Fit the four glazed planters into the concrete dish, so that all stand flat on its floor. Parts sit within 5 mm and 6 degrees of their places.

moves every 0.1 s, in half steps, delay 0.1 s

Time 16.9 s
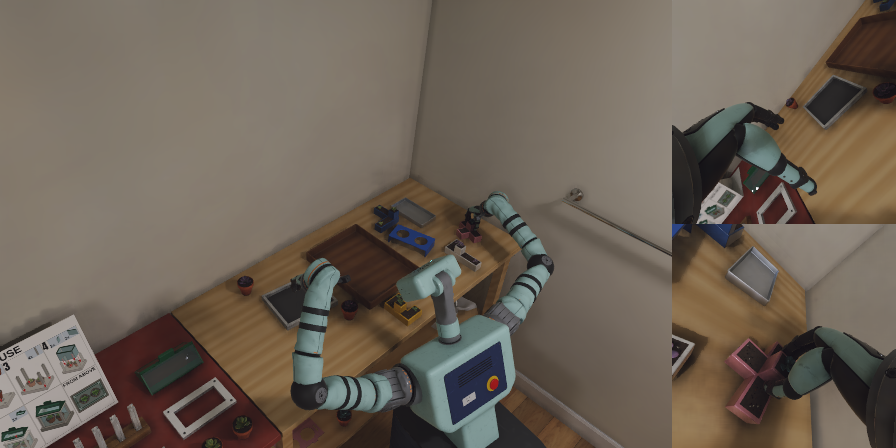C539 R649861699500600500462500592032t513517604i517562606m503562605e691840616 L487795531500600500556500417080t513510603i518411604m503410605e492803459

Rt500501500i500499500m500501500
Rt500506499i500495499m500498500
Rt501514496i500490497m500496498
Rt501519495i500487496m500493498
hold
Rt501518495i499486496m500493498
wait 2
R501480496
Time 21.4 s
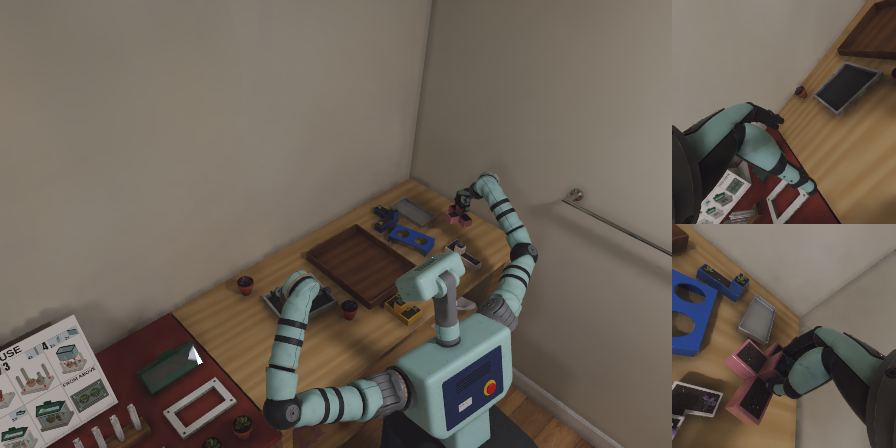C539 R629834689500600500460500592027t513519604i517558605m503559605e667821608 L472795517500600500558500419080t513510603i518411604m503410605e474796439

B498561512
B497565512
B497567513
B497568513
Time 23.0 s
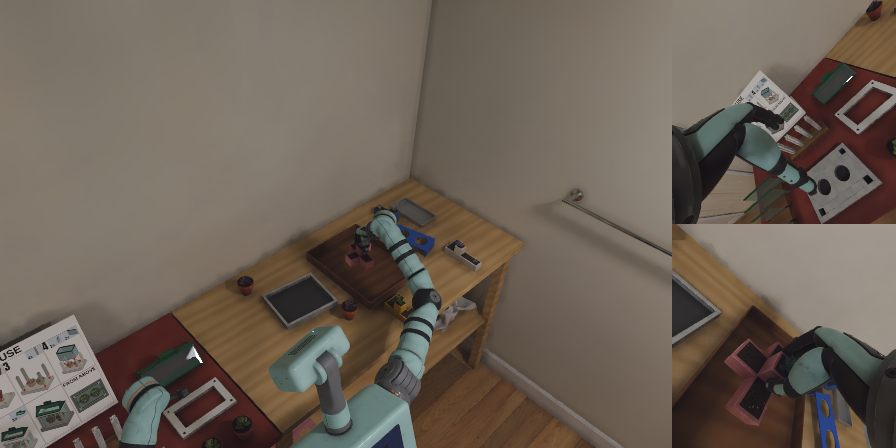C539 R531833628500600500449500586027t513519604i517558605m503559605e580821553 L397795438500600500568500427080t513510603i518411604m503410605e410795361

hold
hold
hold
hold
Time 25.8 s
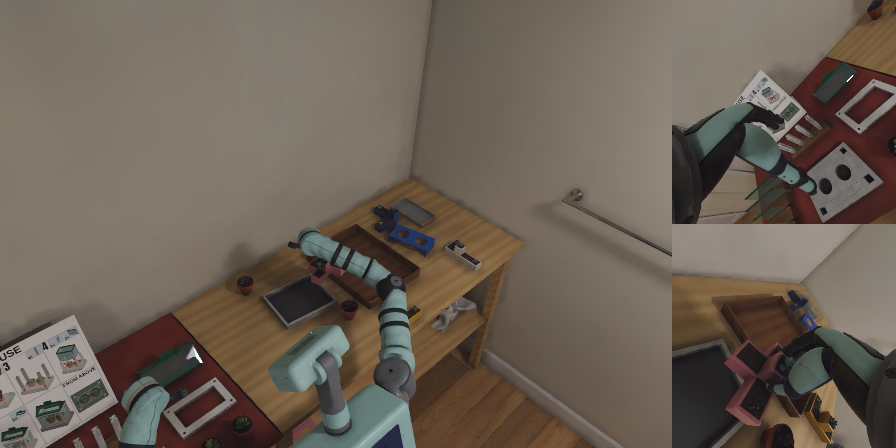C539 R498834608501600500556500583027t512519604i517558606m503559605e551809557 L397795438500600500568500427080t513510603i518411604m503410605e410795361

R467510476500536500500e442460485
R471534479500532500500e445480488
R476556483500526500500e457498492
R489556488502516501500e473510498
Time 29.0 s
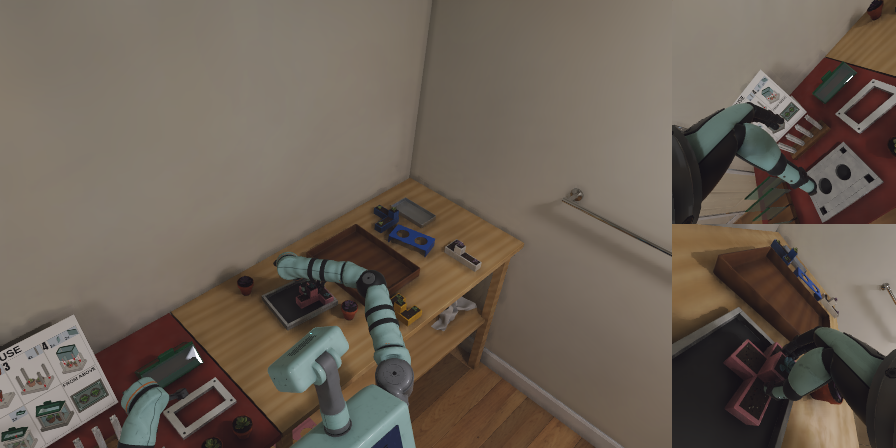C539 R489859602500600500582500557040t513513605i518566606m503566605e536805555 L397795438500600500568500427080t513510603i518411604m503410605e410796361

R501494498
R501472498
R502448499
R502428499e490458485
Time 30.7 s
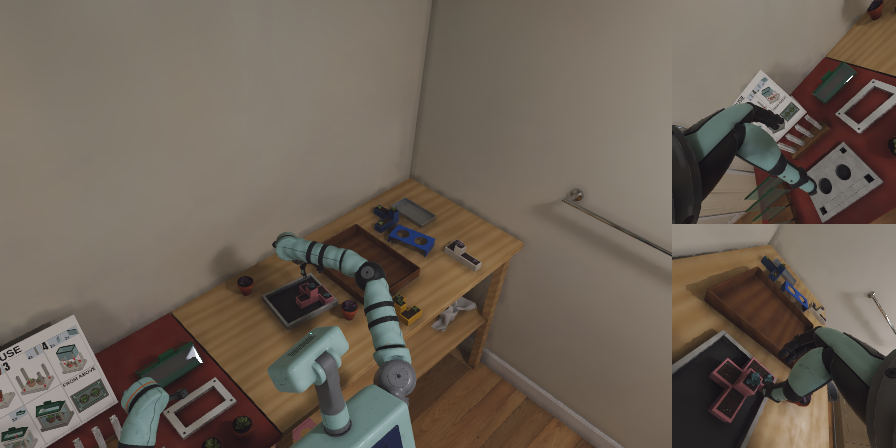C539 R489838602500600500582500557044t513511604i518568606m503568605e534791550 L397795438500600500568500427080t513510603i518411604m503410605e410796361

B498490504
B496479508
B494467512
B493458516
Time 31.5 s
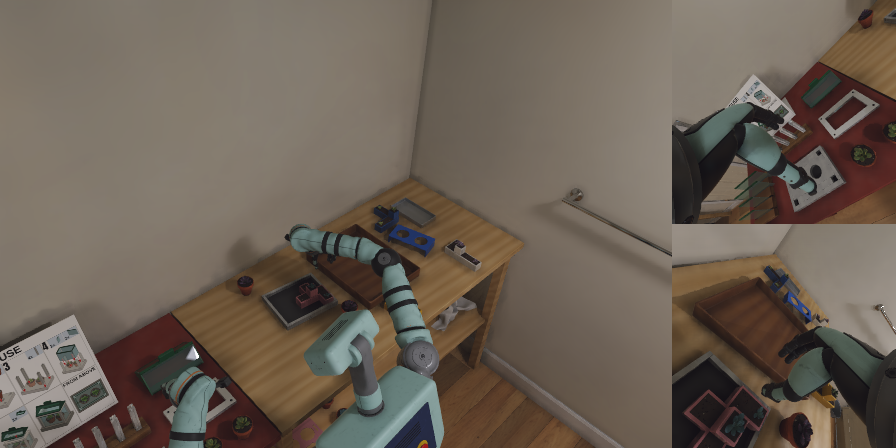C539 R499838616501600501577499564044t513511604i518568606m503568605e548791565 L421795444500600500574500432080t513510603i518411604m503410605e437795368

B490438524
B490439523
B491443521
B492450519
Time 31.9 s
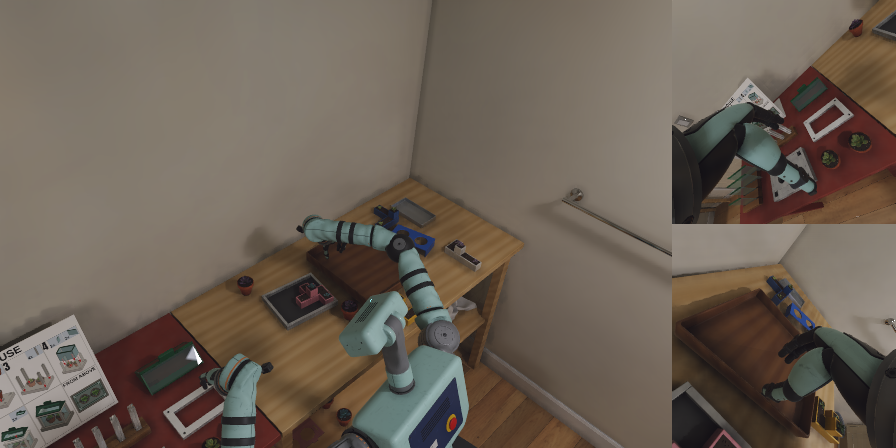C539 R508838629501600501572499569044t513511604i518568606m503568605e559791582 L442795452500600500578500438080t513510603i518411604m503410605e464796377

B493458516
B495468512
B497479509
B498490504
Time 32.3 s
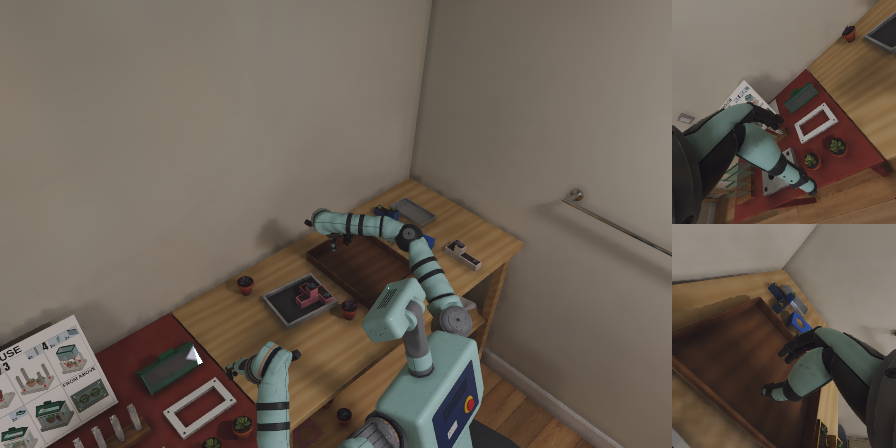C539 R513838638500600500569499572044t513511604i518568606m503568605e567791594 L456794459500600500581500442080t513510603i518411604m503410605e482796385

hold
hold
hold
hold
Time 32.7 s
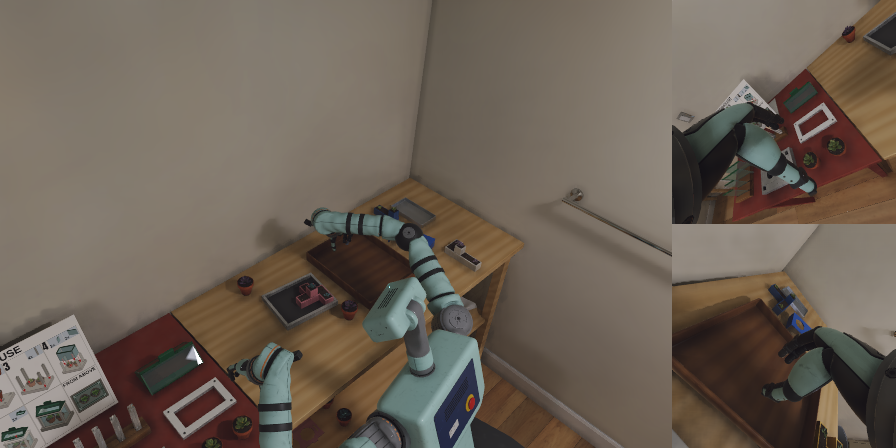C539 R513838638501600501569499572044t513511604i518568606m503568605e568791596 L456795458500600500581500442080t513510603i518411604m503410605e484796386

hold
hold
hold
R526496503500492500500t500499500
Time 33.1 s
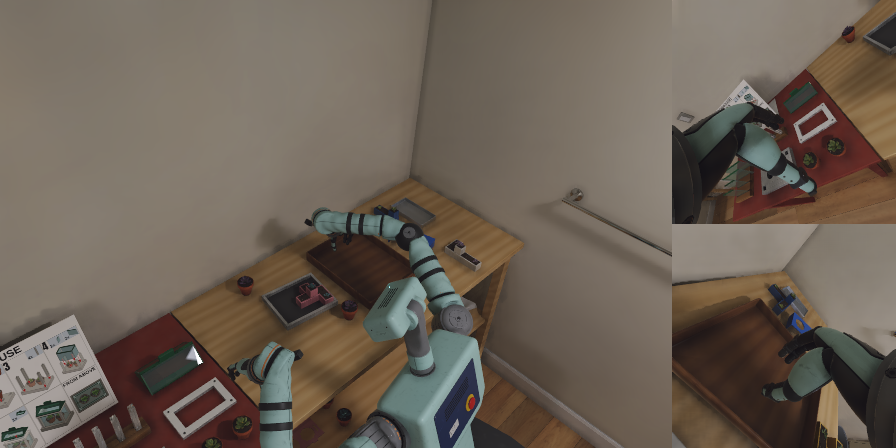C539 R513838638501600501569499572044t513511604i518568606m503568605e568791596 L456795458500600500581500442080t513510603i518411604m503410605e484796386

R554498509500482500500t500495500i500505500m500505500
R577496516500474500500
R590496520498468499500
R596498520498466499500
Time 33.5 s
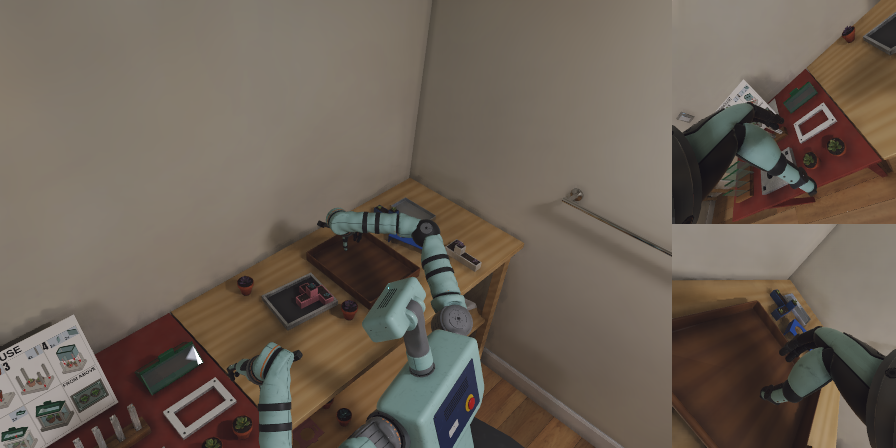C539 R526838641500600501556499583052t512507605i518572606m503572605e582791600 L456795458500600500581500442080t513510603i518411604m503410605e484796386

R598498520498464499500
R600498521498464499500
R600498521500464500500
R598496520500464500500
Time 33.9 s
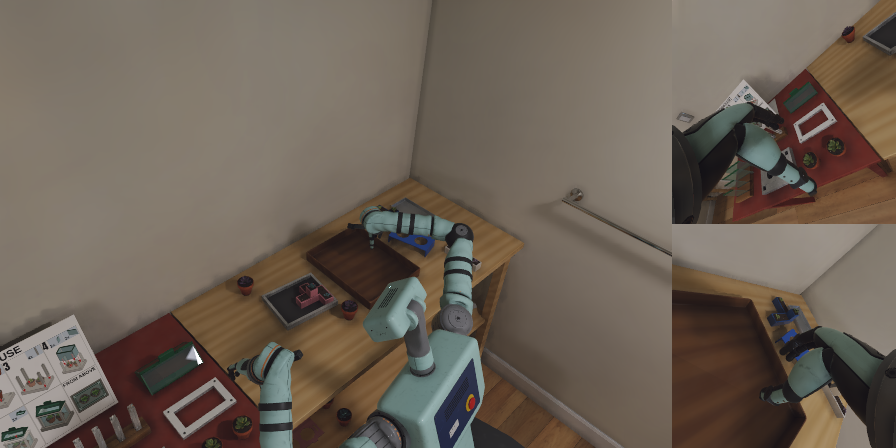C539 R548838646500600501531499595053t512507604i518573606m503572605e610796603 L456795458500600500581500442080t513510603i518411604m503410605e484796386

R598498520498466499500
R598498520498466499500
R598496520498464499500
R598496520500464500500
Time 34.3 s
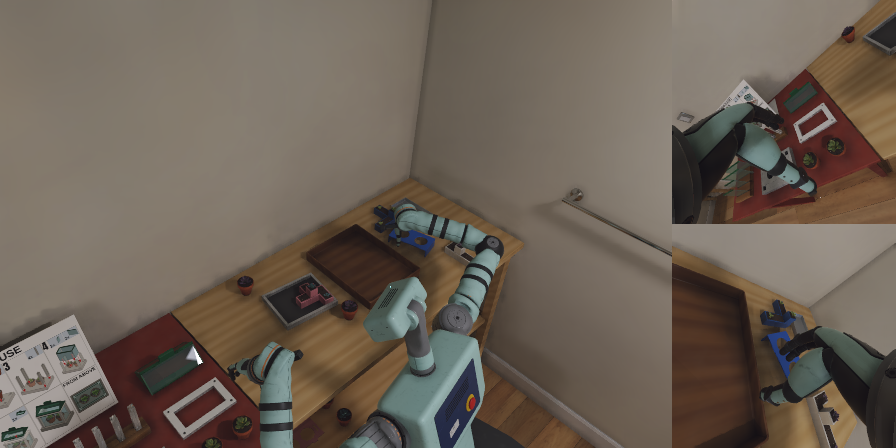C539 R569838650500600501504499600053t512507604i518573606m503572605e634803596 L456795458500600500581500442080t513510603i518411604m503410605e484796386

R598498520500464500500e567536455
R598498520500464500500e555542460
R598498520500464500500e547540462
R600496521501464498500e534534468
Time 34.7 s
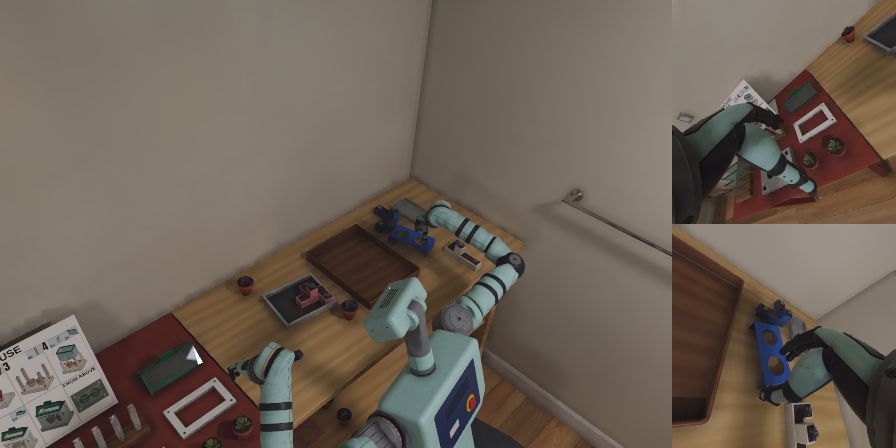C539 R591838655499600500476499597053t512507604i518573606m503572605e650811585 L456795458500600500581500442080t513510603i518411604m503410605e484796386

R601496519501464498500e523532478
R596498520500464500500e515530486
R596500520501464498500e506524495
R592502519501464498500e496518505
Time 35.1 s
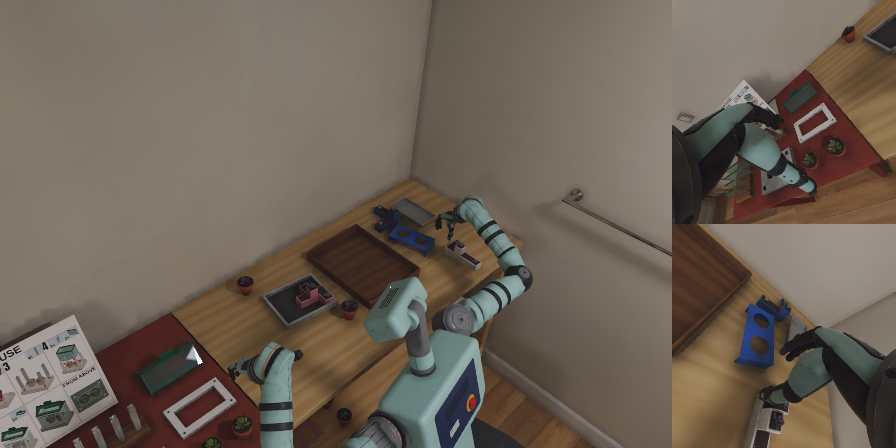C539 R613838660499600500450499587053t512507604i518573606m503572605e657819579 L456795458500600500581500442080t513510603i518411604m503410605e484796386

R585508516501468498500
R563516512501478498500
R540518505501486498500
R518510501
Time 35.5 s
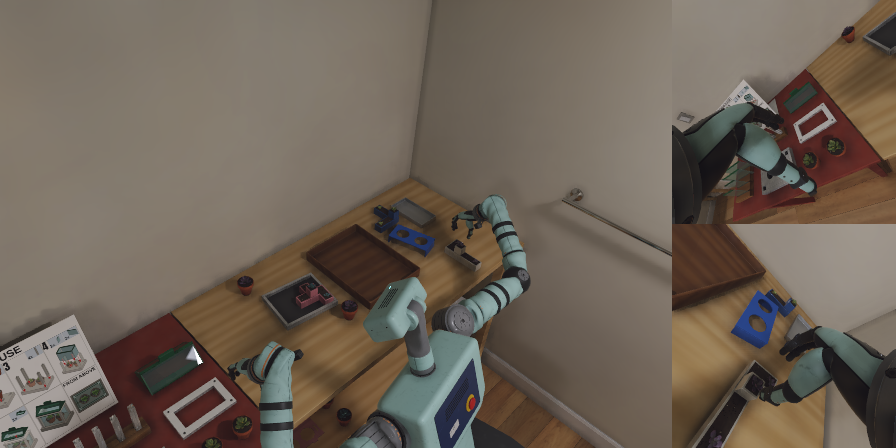C539 R630841663499600500433500574053t512507604i518573606m503572605e656822580 L456795459500600500581500442080t513510603i518411604m503410605e484796386

hold
R501496498
R501496496500500500500
hold
R501500498t500503500i500499500m500497500
R501520498i500497500m500496500
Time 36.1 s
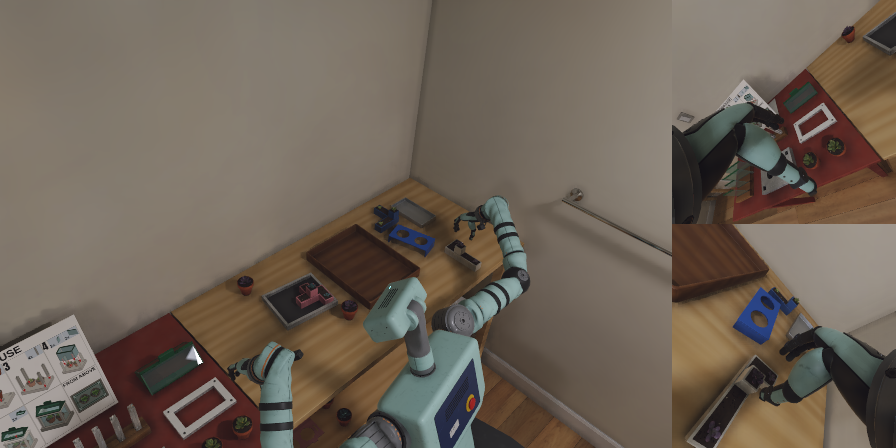C539 R631842663500600500432500573053t512507604i518573606m503572605e656822580 L456795458500600500581500442080t513510603i518411604m503410605e484796386

R501544498t500503500
R501556498i500497500
R501560498t500505500i500499500m500499500e510504488
R501552498t500502500i500499500m500498500
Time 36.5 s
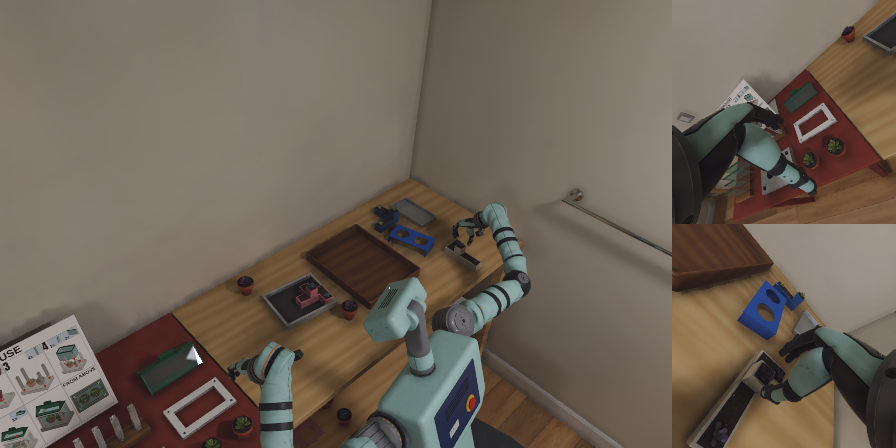C539 R631851664500600500432500573047t513509605i518570606m503569605e657826578 L456795458500600500581500442080t513510603i518411604m503410605e484796386

R503538497t500504500i500496500m500495500
R501520496t500504500m500495500e501502496
Rt500504500i500495500m500495500
Rt500504500i500494500m500495500
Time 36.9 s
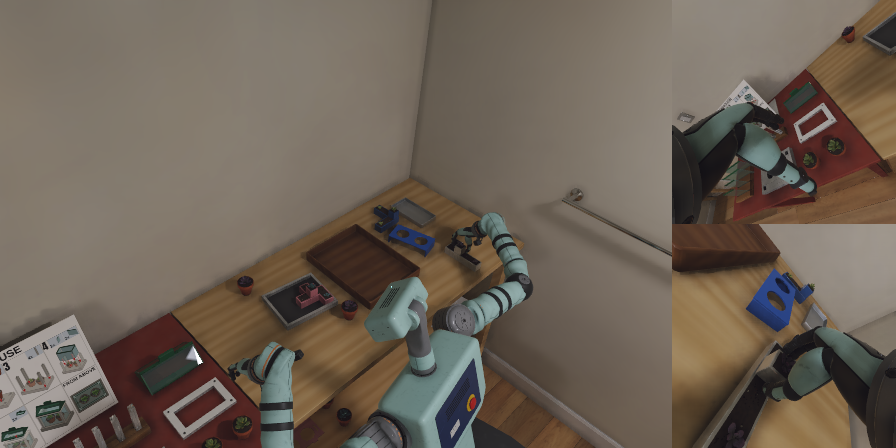C539 R631861663500600500432500573039t513514605i518566606m503564605e658826577 L456795458500600500581500442080t513510603i518411604m503410605e484796386

Rt500504500i500494500m500495500
Rt500504500i500493500m500495500
Rt500504500i500493500m500499500
Rt500503499i500496499m500498499
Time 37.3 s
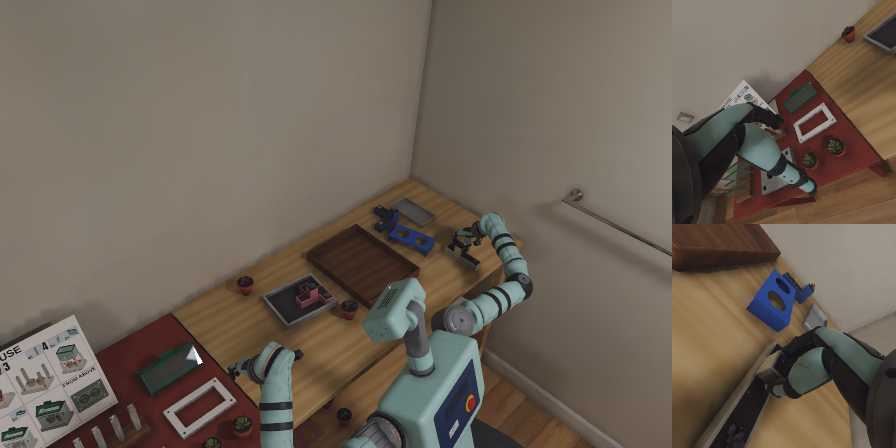C539 R631861664500600500432500573030t513517605i517560606m503560606e658826577 L456795458500600500581500442080t513510603i518411604m503410605e484796386

Rt501511498i500493498m500496499
Rt501518495i500489496m500494498
R501494498t501520495i500488496m501494498
R501478498i499487497m501493498e499484502
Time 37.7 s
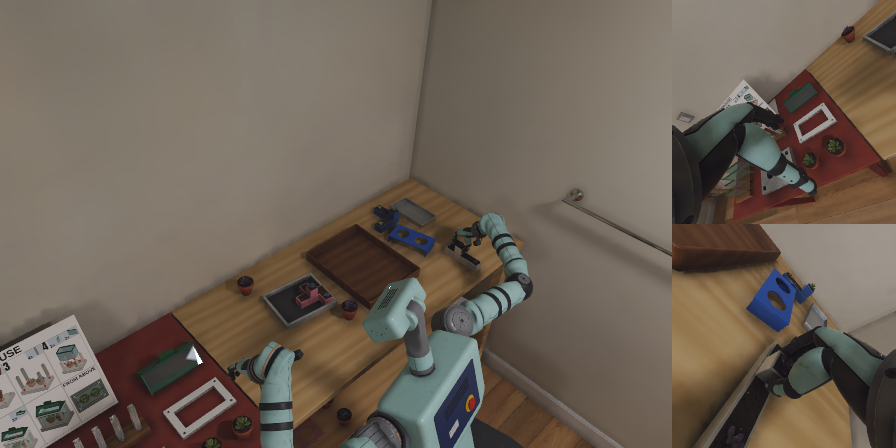C539 R631861664500600500432500573027t513519604i518558605m503559605e658826577 L456795458500600500581500442080t513510603i518411604m503410605e484796386

R501458498i499487497
R501444496
R499438498t502520495
R499446498
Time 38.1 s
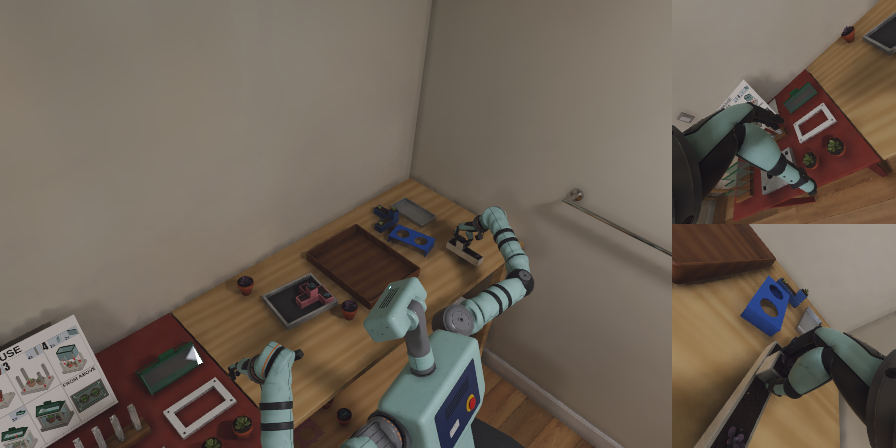C539 R631852664500600500432500573027t513519604i518558606m504559605e658822577 L456795459500600500581500442080t513510603i518411604m503410605e484796386

R501460498
R501476498
hold
hold
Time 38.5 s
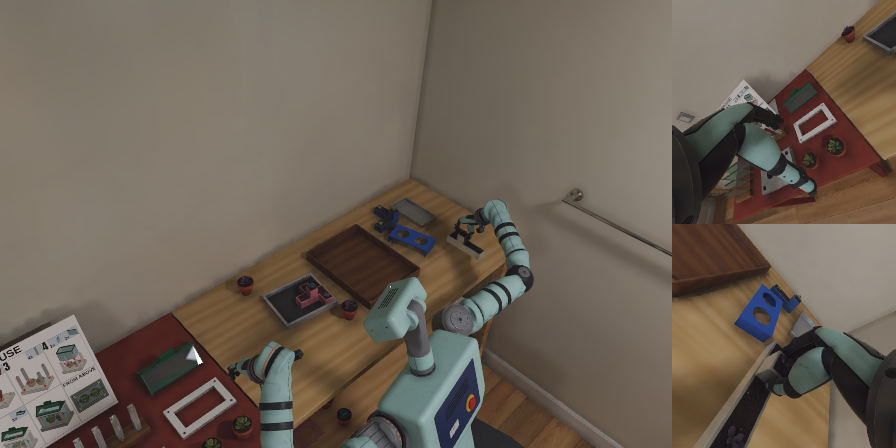C539 R631846664500600500432500573027t513519605i518558606m504559605e657818578 L456795459500600500581500442080t513510603i518411604m503410605e484796386

hold
hold
R499494496
hold
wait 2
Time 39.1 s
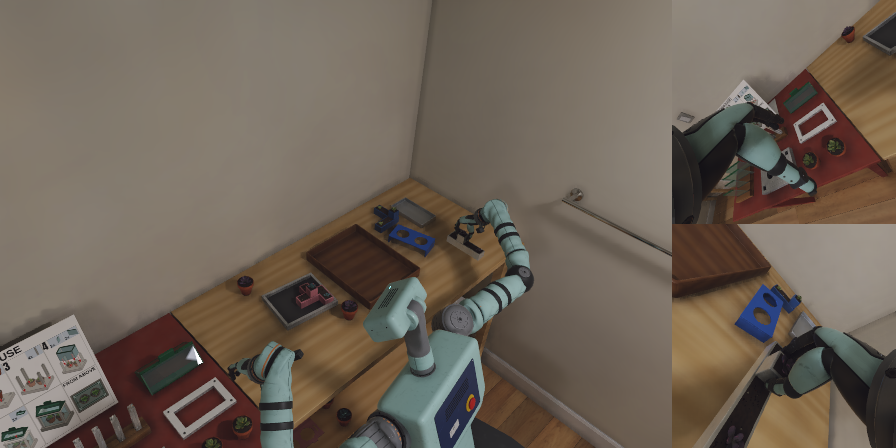C539 R631846664500600500432500573027t513519605i518558606m504559605e657818578 L456795459500600500581500442080t513510603i518411604m503410605e484796386

R493468494
R482442489
R454440478
R427448466e500486500
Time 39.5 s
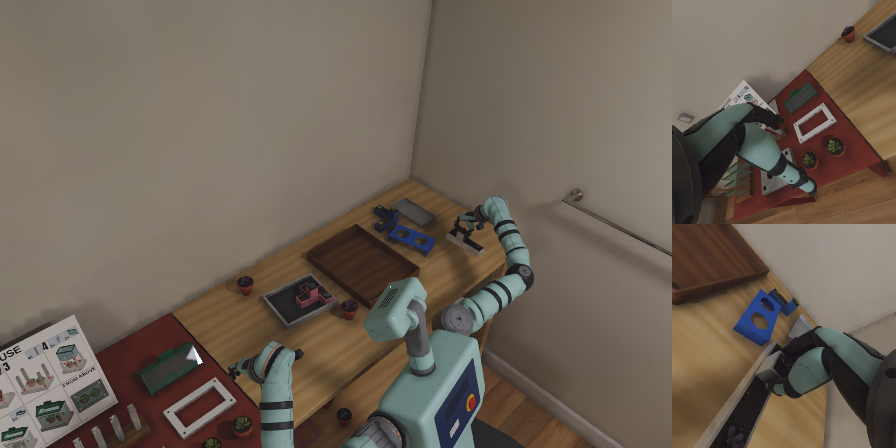C539 R629840663500600500432500573027t513519605i518558606m504559605e657816578 L456795459500600500581500442080t513510603i518411604m503410605e484796386

R410464459501502498500e501492498
R404482457
R400492456499502502500
R401494454499502502500
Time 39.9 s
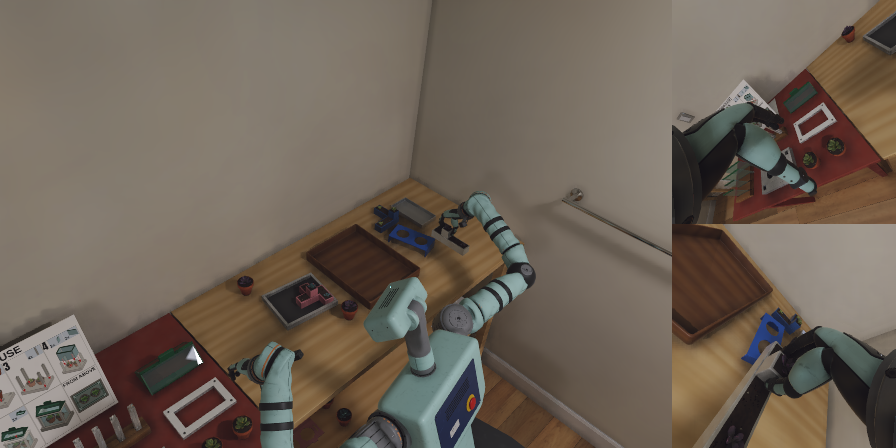C539 R610833655501600501433500574027t513519605i518558606m504559605e657814577 L456795458500600500581500442080t513510603i518411604m503410605e484796386

R401494454500502500500e485486516
R401496454e478486525
R400496456499502502500e473482530
R400494456e465478534
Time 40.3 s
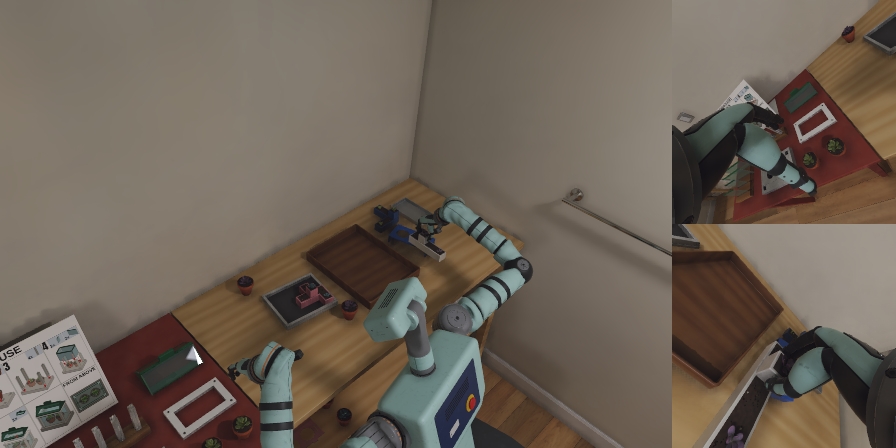C539 R588833646501600501434500575027t513519605i518558606m504559605e655810580 L456795458500600500581500442080t513510603i518411604m503410605e484796386

R401494454500502500500e458474536
R401494454500502500500e448478541
R400496456
R400494456499502502500t503520494i500487496
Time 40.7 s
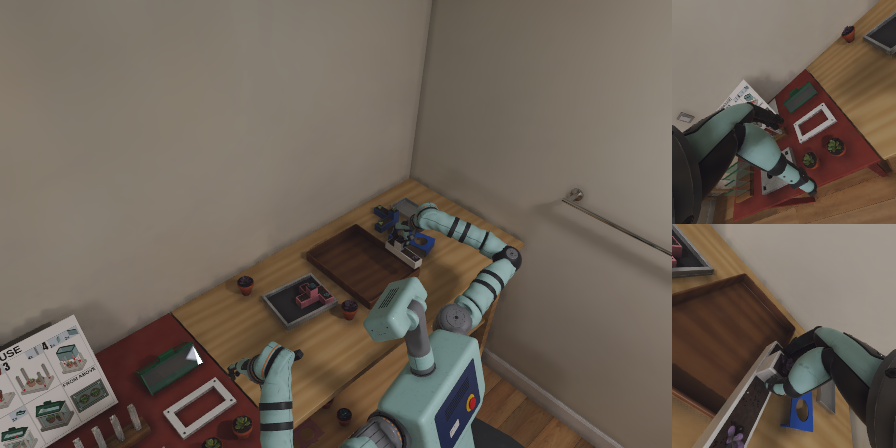C539 R565833636502600501436501577027t513519605i518558606m504559605e646805588 L456795458500600500581500442080t513510603i518411604m503410605e484796386

R401494454
R403496455500502500500
R403494455
R402494457502502501500
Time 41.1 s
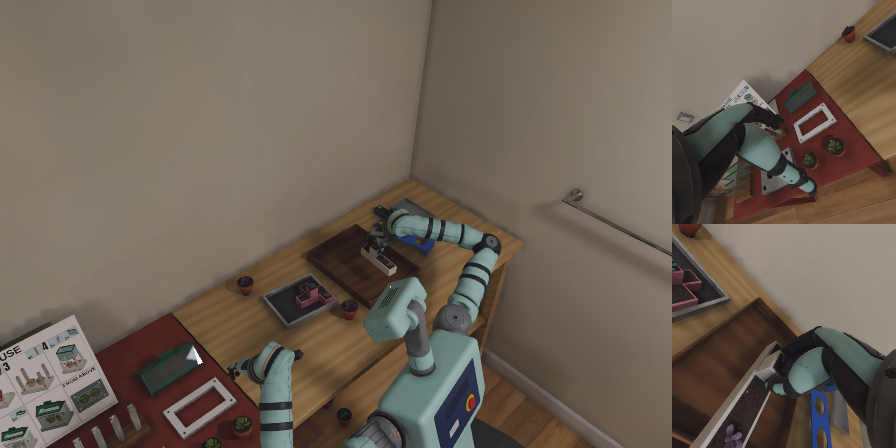C539 R542833627502600500437501578027t514519605i518558606m504559605e630801598 L456795458500600500581500442080t513510603i518411604m503410605e484796386

R402494457e402478523
R401496454499502502500
R403494455
R402494457502502501500
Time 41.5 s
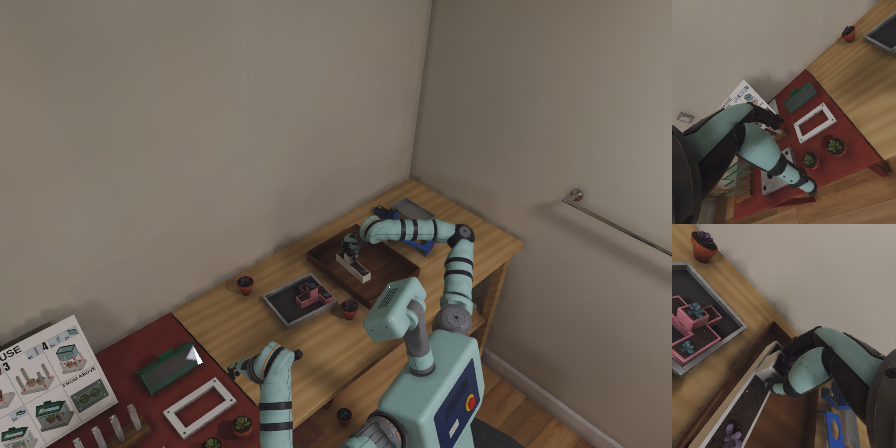C539 R519833618502600500438501579027t514519605i518558606m504559605e608796603 L456795458500600500581500442080t513510603i518411604m503410605e484796386

R402494457502502501500
R402496457499502502500
R402496457501502502500
R402494457501502502500
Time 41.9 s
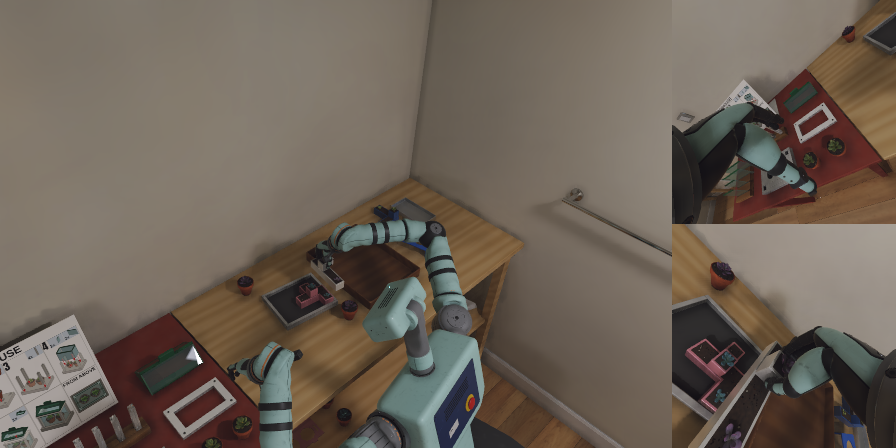C539 R497833608503600500440501580027t514519605i518558606m504559605e584794602 L456795458500600500581500442080t513510603i518411604m503410605e484796386

R404494457502502501500
R405496460502502501500
R409504461501502502500
R417512463501502502500
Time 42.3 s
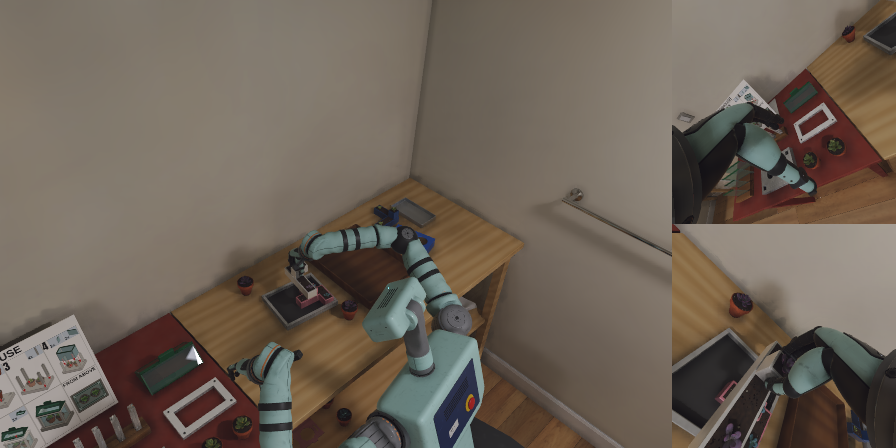C539 R474833599503600501441501581027t514519605i518558606m504559605e561794594 L456795458500600500581500442080t513510603i518411604m503410605e484796386

R443522475
R470526487e465516477
R492516498t500519494
hold
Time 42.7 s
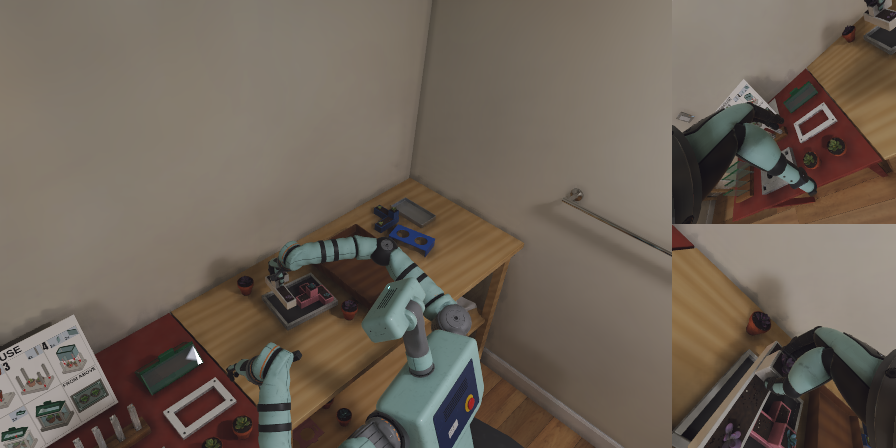C539 R460839593503600501442501582027t514519605i518558606m504559605e548797585 L456795458500600500581500442080t513510603i518411604m503410605e484796386

hold
hold
R502496501
hold
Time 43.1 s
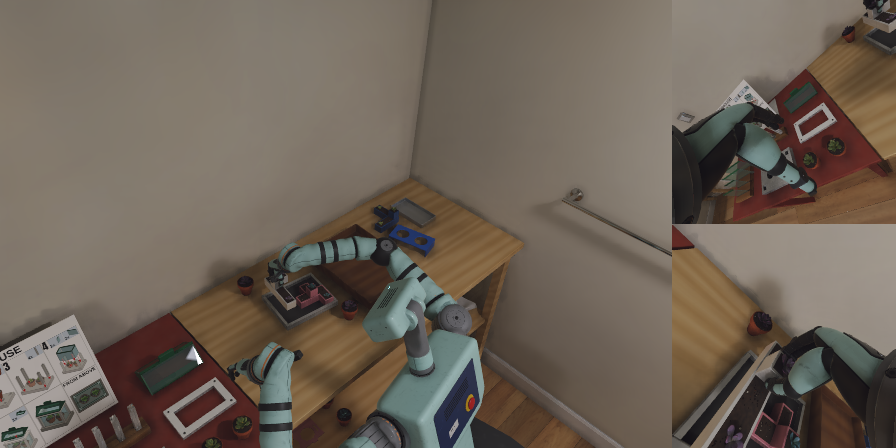C539 R460840593502600501442500582027t513519604i518558606m504559605e548797585 L456795458500600500581500442080t513510603i518411604m503410605e484796386

R504506501
R507524504
R507536504502500501500
R506540502
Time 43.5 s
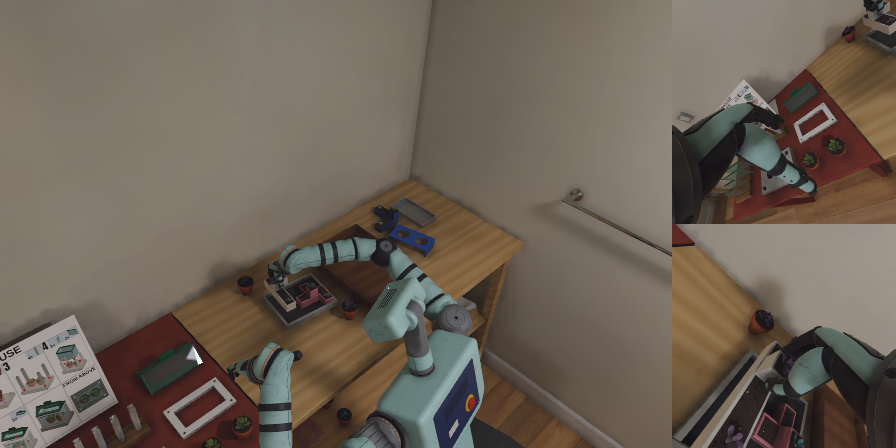C539 R460843593502600501442500582027t513519604i518558606m504559605e548799586 L456795458500600500581500442080t513510603i518411604m503410605e484796386

R504536499
R504528499
R504522501
R502522501
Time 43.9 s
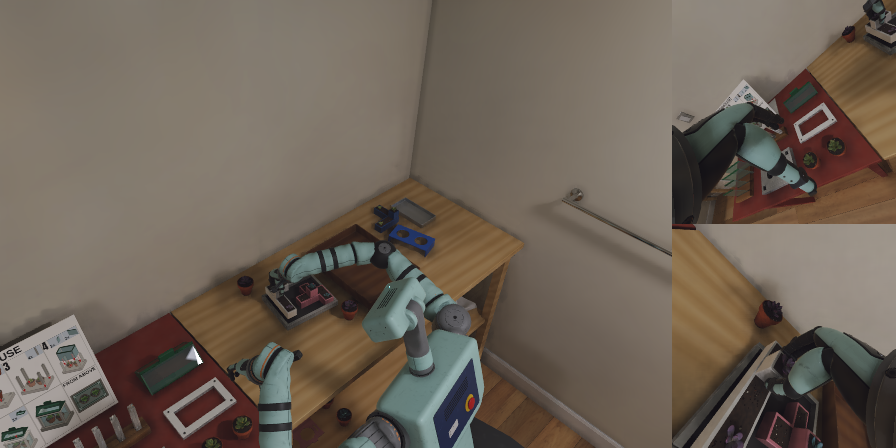C539 R460852594502600502442499582027t513519604i518558606m504559605e547803587 L456795458500600500581500442080t513510603i518411604m503410605e484796386

R502522499
R504520499
R504514499
hold
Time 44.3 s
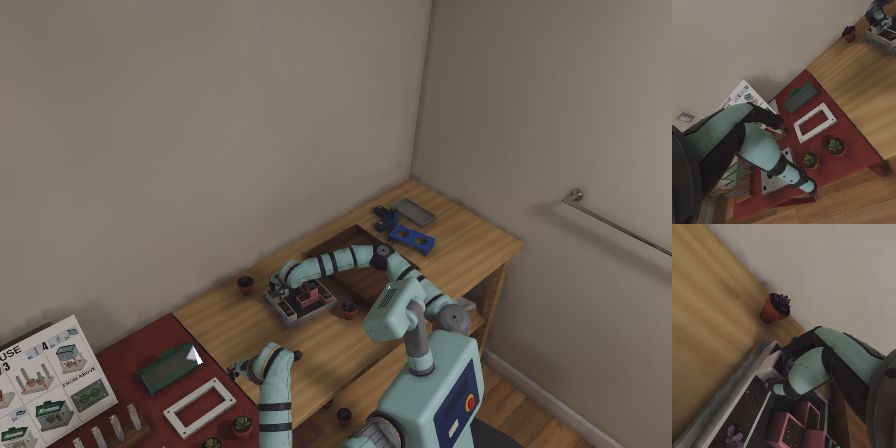C539 R460858594502600502442500582027t513519604i518558606m504559605e547806588 L456795458500600500581500442080t513510603i518411604m503410605e484796386

hold
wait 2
R504496501
R505496504
hold
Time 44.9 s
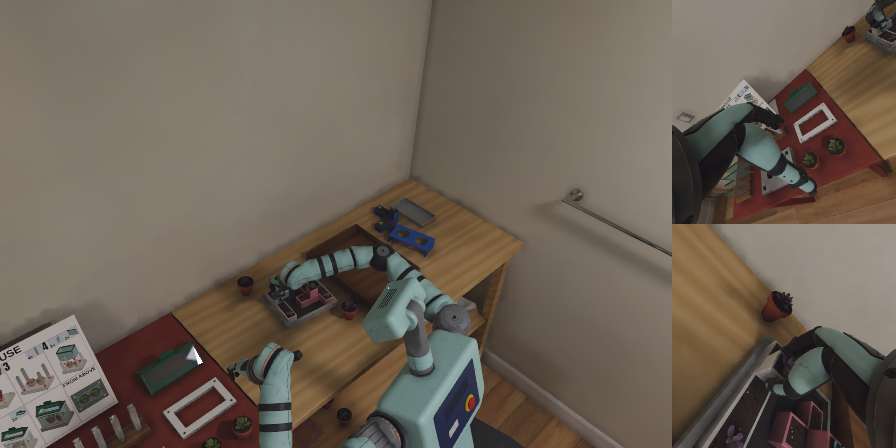C539 R460859594502600502442500581027t513519604i518558605m504559605e547806588 L456795458500600500581500442080t513510603i518411604m503410605e484796386

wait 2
R504498501t501511498i499493499m500496499
Rt500501500i500499500m500499500
Rt500499500i500501500m500501500
Rt500499500i500501500m500502500
Rt500499500i500502500m500502500
Rt500498500i500503500m500503500
Rt500493500i500508500m500507500
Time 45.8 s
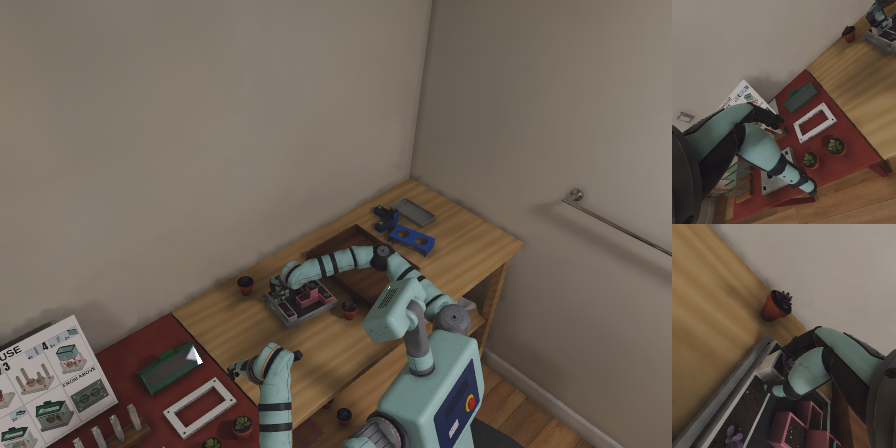C539 R460859594502600502442500582032t513516605i518560606m504561606e547806588 L456795458500600500581500442080t513510603i518411604m503410605e484796386

hold
Rt499496500
Rt499499500
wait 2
R504486499
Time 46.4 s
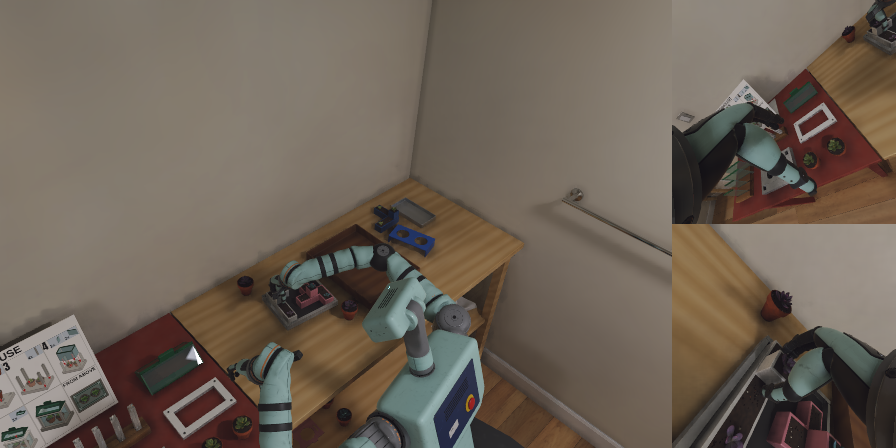C539 R460859594502600502442500582045t513510605i518568606m504568606e547806588 L456795458500600500581500442080t513510603i518411604m503410605e484796386

R504462499
R502438501
R502420501
R504422499
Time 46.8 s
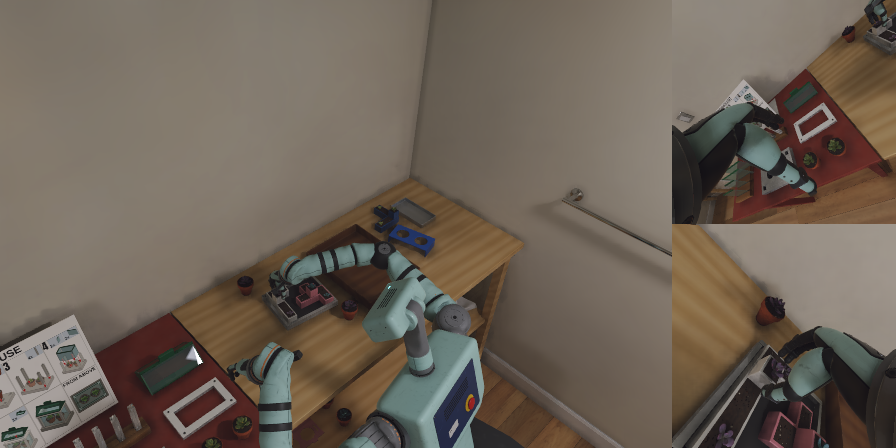C539 R460852594502600502442500582045t513510605i518568606m504568606e548803588 L456795458500600500581500442080t513510603i518411604m503410605e484796386

R504436499
R502458501
R502480501
hold
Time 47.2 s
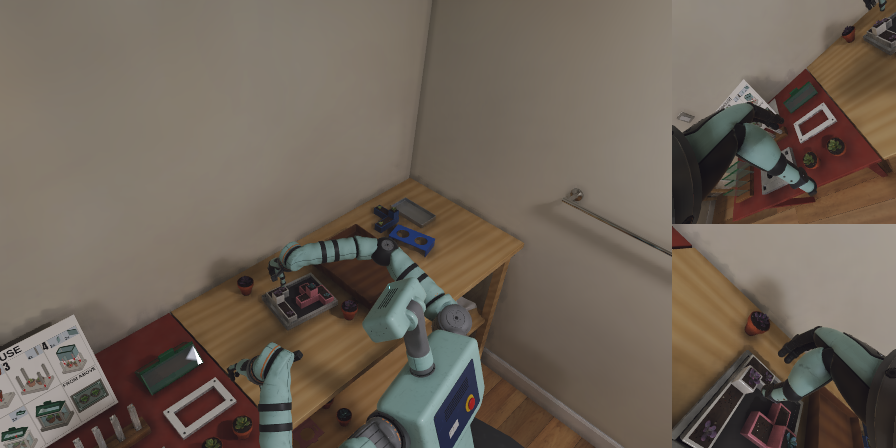C539 R460838594502600502442500581045t513510605i518568606m504568606e548798586 L456795458500600500581500442080t513510603i518411604m503410605e484796386

hold
hold
B499496501
B498488503
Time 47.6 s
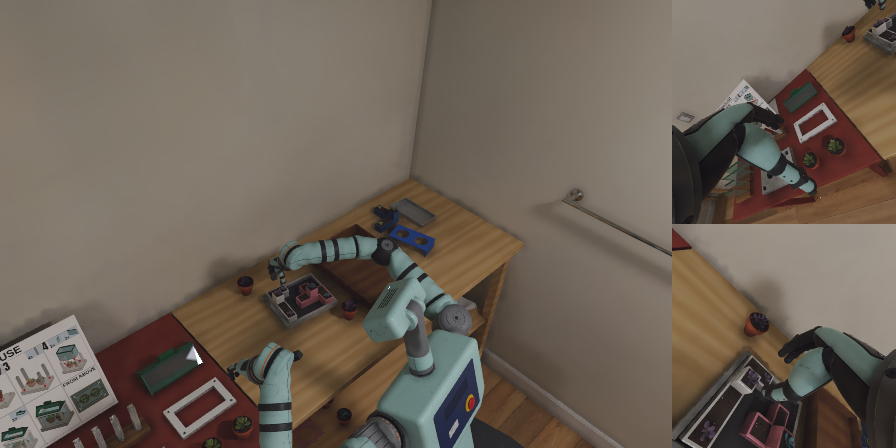C539 R460838594502600502442500581045t513510605i518568606m504568606e548797586 L456795458500600500581500442080t513510603i518411604m503410605e484796386

B496479506
B495471508
B494463510
B492456512
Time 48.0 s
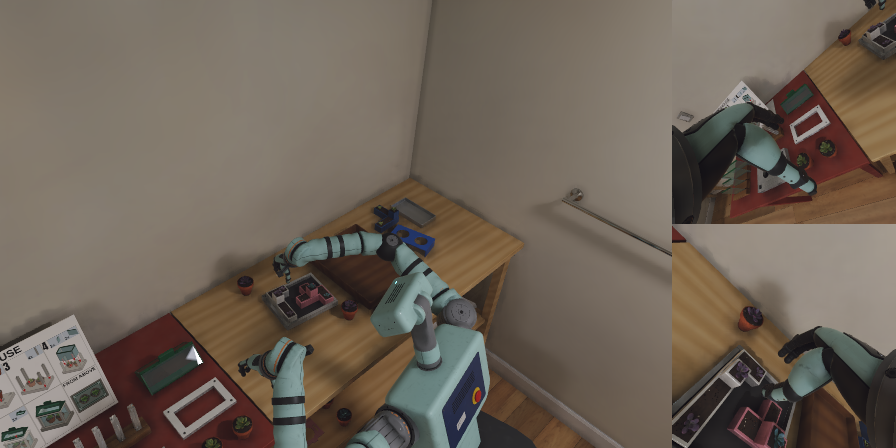C539 R464838598502600502441500581045t513510605i518568606m504568606e553797592 L462795462500600500582500443080t513510603i518411604m503410605e492795390

B491450514
B490444516
B490440517
B489437518
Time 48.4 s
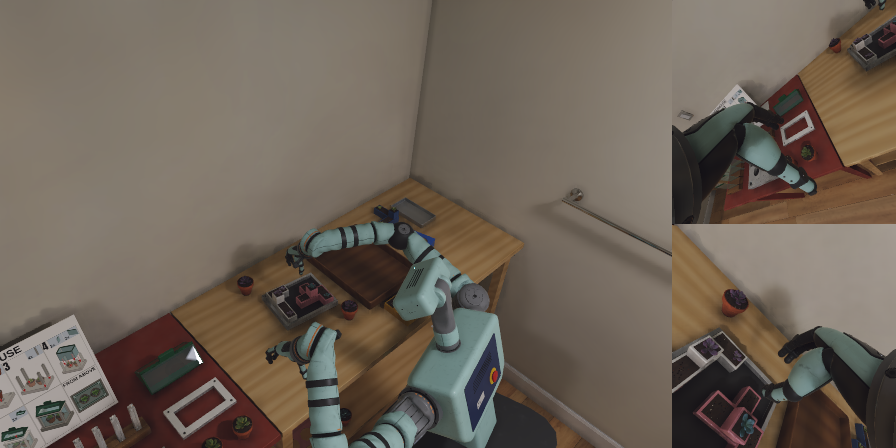C539 R476838610502600502437500577045t513510605i518568606m504568606e563797606 L481795474500600500585500447080t513510603i518411604m503410605e511795402

B489434519
B489433519
B489434518
B489435518
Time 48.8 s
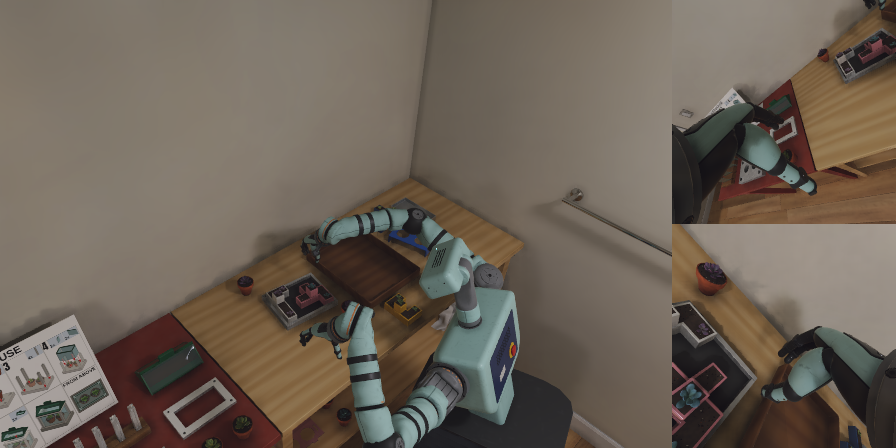C539 R489838624502600502432500574045t513510605i518568606m504568606e576798625 L502795489500600500588500453080t513510603i518411604m503410605e536796419

B489438517
B490442516
B491447515
B492453513
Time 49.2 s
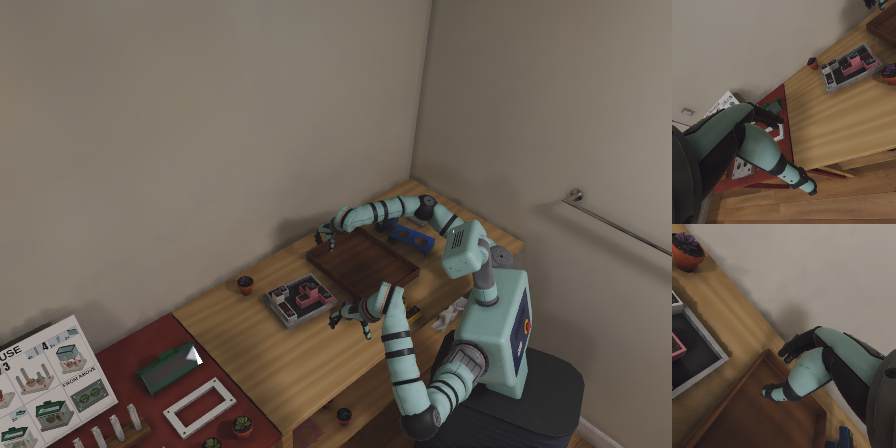C539 R501838639502600502429500570045t513510605i518568606m504568606e587798644 L520795504500600500590500457080t513510603i518411604m503410605e558796436

B493460511
B494467510
R501496496 B495475507
B497484504
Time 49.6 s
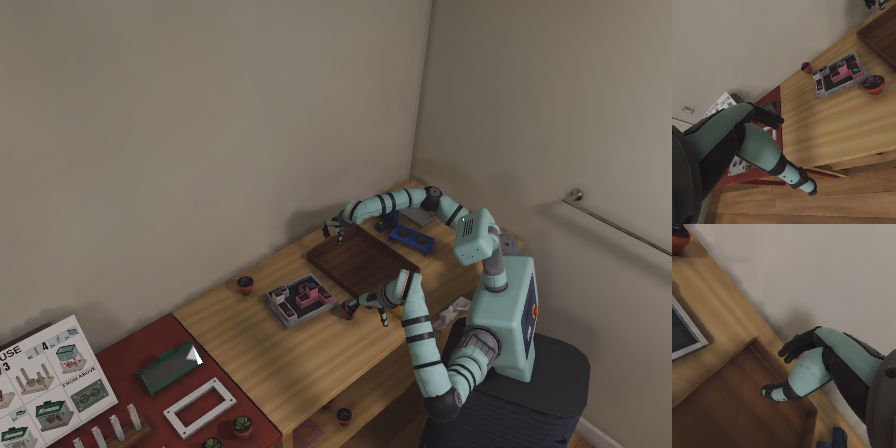C539 R507838648502600502426500568045t513510605i518568606m504568606e594798657 L531795514500600500592500460080t513510603i518411604m503410605e573796448

hold
hold
hold
hold
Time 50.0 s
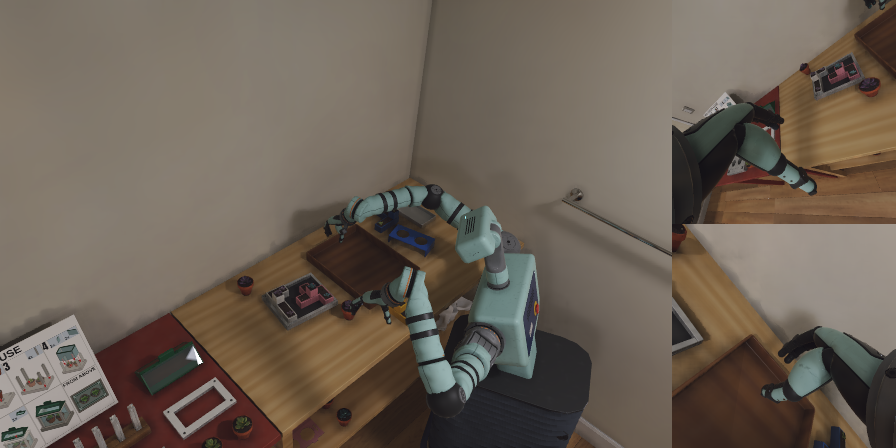C539 R508838649502600503426500567045t513510605i518568606m504568606e595798660 L533795516500600500592500461080t513510603i518411604m503410605e576796451

hold
hold
hold
hold
